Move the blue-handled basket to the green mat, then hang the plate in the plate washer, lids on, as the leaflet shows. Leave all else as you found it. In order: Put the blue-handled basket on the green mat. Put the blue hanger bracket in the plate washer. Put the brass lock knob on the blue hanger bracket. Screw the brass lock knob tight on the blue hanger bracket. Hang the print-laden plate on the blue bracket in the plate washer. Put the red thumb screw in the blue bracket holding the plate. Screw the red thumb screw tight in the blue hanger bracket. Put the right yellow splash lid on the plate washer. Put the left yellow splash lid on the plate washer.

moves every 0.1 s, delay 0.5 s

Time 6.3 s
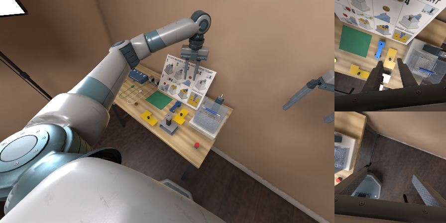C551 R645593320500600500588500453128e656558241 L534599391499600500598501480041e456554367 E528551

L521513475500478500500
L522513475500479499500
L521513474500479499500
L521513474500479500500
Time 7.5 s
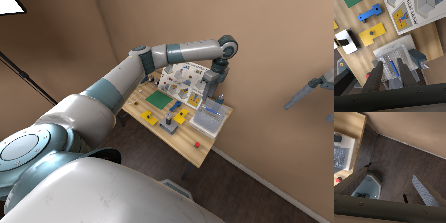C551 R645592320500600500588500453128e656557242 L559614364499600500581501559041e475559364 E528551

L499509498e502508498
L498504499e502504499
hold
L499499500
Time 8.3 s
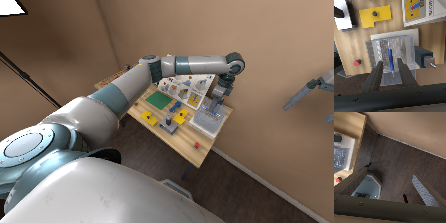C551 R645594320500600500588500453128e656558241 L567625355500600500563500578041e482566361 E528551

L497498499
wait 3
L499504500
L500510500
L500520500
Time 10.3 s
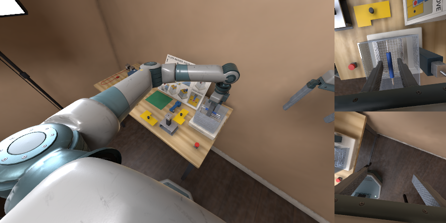C551 R645593320500600500588500453128e656558241 L567636355500600500563500578039e482573360 E528551

L499486499
L499472499
L499460499e503477503
L499447500e505469503
L498439500e505464503
L499435499e504460502
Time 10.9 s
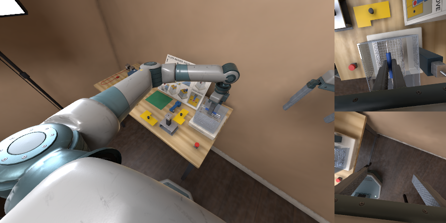C551 R645593320500600500588500453128e656558241 L567636355500600500564500577011e482572360 E528551

Re499501503 L497435500e503451502
L491439505e494444502
L482449512e485449503
L468470522e469472507
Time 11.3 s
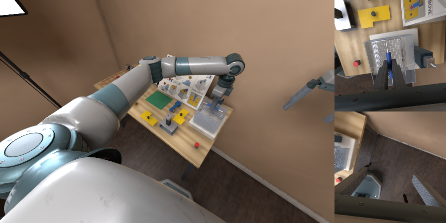C551 R645593320500600500588500453128e656558241 L567623355500600500564500577011e483565361 E528551

L457492530e458494510
L449510536e452509511
L448517537e452512509
L448520536
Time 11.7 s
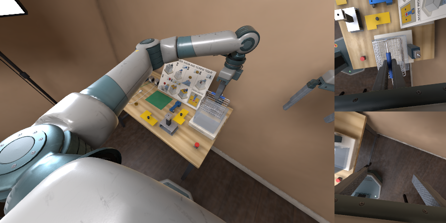C551 R645593320500600500588500453128e656558241 L566601356500600500564500577011e483548362 E528551

L450520535
L450520535
L449521536
L449521536500499500500
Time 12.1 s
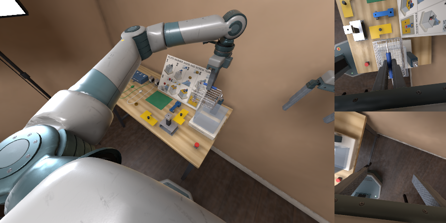C551 R645594320500600500588500453128e656558241 L554596365500600500564500577011e469543366 E528551

L449521536
L449521535e464510497
L450521535e464507495
L450521536
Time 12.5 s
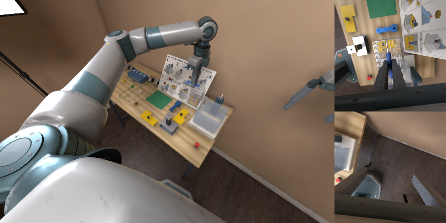C551 R645593320500600500588500453128e656557241 L536602378500600500564500577011e452547368 E528551

L450521536
L449521535
L450521535
L451523535
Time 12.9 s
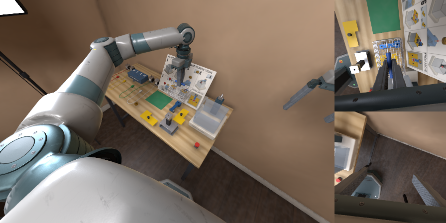C551 R645593320500600500588500453128e656557241 L519610391500600499563501578011e437552367 E528551

L455527532
L466533523
L480537513
L491532505
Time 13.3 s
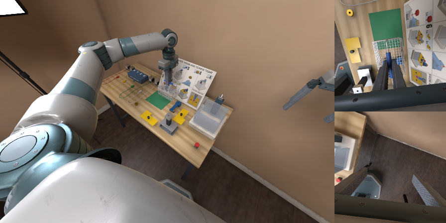C551 R645593320500600500588500453128e656558241 L503618403500600499563501578011e425555365 E528551

L498523501
L500511499
hold
hold
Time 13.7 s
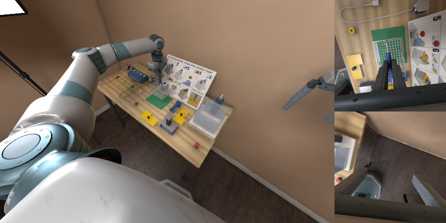C551 R645593320500600500588500453128e656558241 L485628416500600499563501578011e419560362 E528551

hold
hold
hold
hold
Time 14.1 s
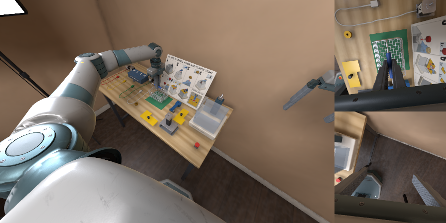C551 R645593320500600500588500453128e656558241 L483638417500600499563501578011e418564362 E528551

L501498498
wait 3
L500504499
L500510499
L500515499
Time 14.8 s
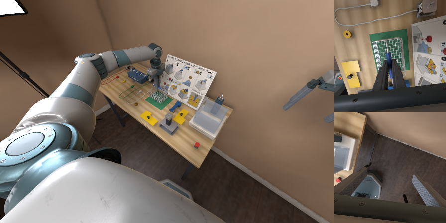C551 R645593320500600500588500453128e656558241 L483638417500600500563500578011e418564362 E528551

L499516499
L499514498
L499511498
hold
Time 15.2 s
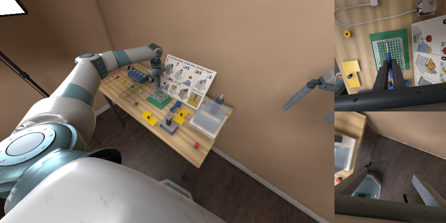C551 R645593320500600500588500453128e656558241 L483639417500600500563500578011e418564362 E528551

L500501499
hold
hold
L500499499500500500529
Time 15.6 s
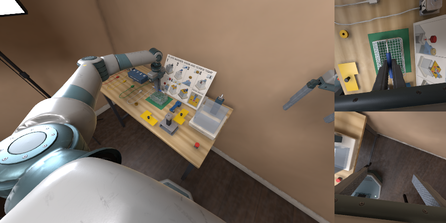C551 R645593320500600500588500453128e656558241 L483645417500600499563501578011e419567362 E528551

hold
hold
hold
L500496499
L500491499
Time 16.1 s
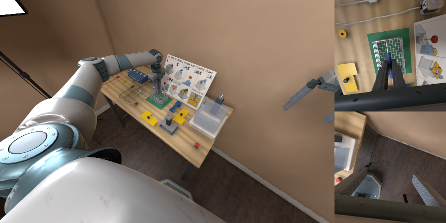C551 R645593320500600500588500453128e656558241 L483646417500600500563500578011e419568362 E528551

L500481499501501500520
L499470499501503500500
L501466498500507500500
L504470496500513500500
L511480494500518500500
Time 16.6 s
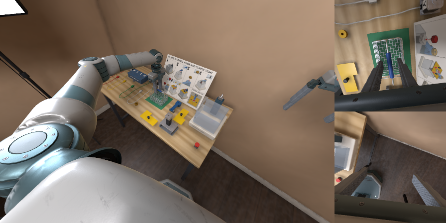C551 R645593320500600500588500453128e656558241 L483646417500600500563500578040e419568362 E528551

L519490491500521500500e514494505
L524497489499522500500
L527500488500522500500
L527501487500522500500
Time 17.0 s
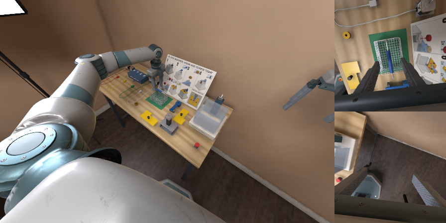C551 R645593320500600500588500453128e656558241 L483638417500600500566500575060e418565362 E528551

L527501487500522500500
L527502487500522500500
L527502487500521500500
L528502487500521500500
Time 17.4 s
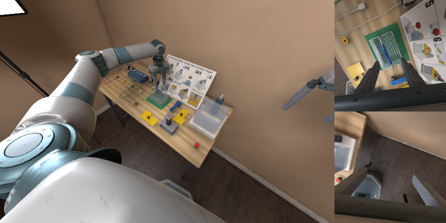C551 R645593320500600500588500453128e656558241 L489633415500600500582500558060e421562363 E528551

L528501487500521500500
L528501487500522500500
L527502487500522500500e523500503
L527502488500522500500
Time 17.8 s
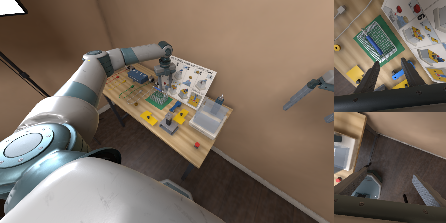C551 R645593320500600500588500453128e656558241 L498633411500600500593500537060e427563364 E528551

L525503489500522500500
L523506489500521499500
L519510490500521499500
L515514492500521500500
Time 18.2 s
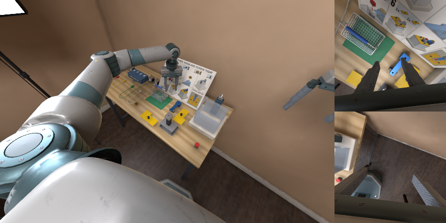C551 R645593320500600500588500453128e656558241 L509635406500600500600500508060e434564366 E528551

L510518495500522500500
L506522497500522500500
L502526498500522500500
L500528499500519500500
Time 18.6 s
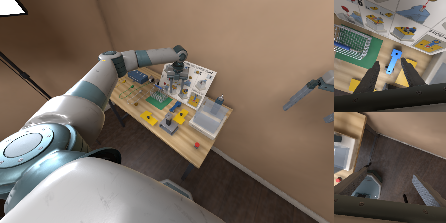C551 R645594320500600500588500453128e656558241 L518636403500600500598500480060e441564366 E528551

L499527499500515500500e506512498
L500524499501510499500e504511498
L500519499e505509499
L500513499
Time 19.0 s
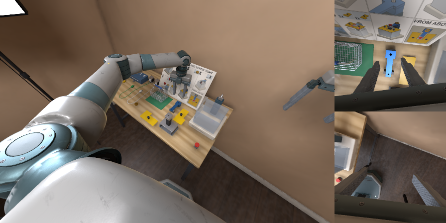C551 R645594320500600500588500453128e656558241 L522642401500600500591500458060e445567366 E528551

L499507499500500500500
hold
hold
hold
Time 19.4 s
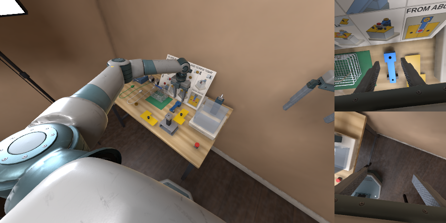C551 R645593320500600500588500453128e656558241 L523651401499600500579500439060e446572365 E528551

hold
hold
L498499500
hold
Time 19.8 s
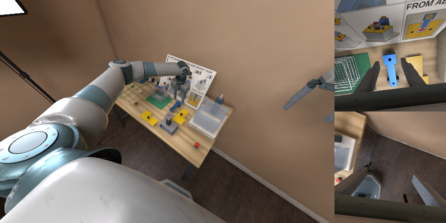C551 R645593320500600500588500453128e656558241 L523656401500600500577500437060e446573365 E528551

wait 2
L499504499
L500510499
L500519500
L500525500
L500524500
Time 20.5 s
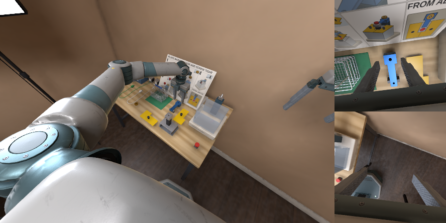C551 R645593320500600500588500453128e656558241 L523656401500600500578500437060e446573365 E528551

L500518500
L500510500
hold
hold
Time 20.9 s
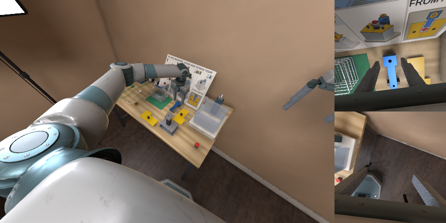C551 R645593320500600500588500453128e656558241 L523661401500600500578500437060e447575365 E528551

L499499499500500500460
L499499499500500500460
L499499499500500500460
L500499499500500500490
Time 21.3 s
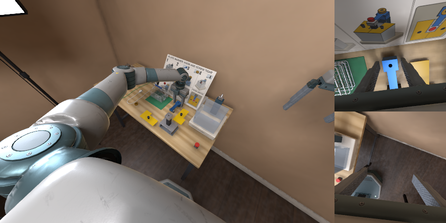C551 R645593320500600500588500453128e656558241 L523667401500600500578500437060e448579364 E528551

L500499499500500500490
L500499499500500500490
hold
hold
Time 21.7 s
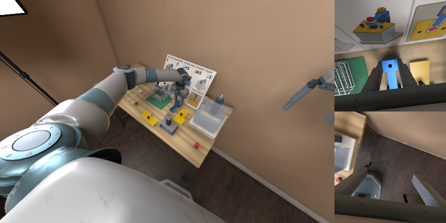C551 R645593320500600500588500453128e656558241 L523667401500600500578500437040e449579364 E528551

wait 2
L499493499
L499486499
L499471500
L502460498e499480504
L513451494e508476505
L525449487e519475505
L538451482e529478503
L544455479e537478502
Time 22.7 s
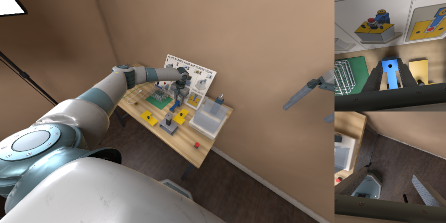C551 R645593320500600500588500453128e656558241 L523665401500600500578500437040e448578364 E528551

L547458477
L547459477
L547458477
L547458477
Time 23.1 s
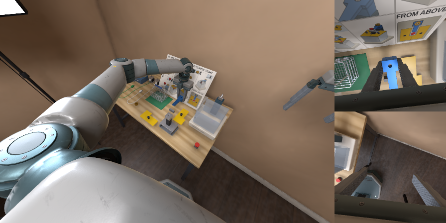C551 R645593320500600500588500453128e656558241 L529648399500600500578500437040e449571366 E528551

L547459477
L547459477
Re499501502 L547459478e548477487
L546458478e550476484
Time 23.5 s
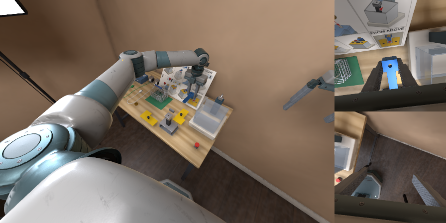C551 R645593320500600500588500453128e656558241 L543635392500600500578500437040e462563366 E528551

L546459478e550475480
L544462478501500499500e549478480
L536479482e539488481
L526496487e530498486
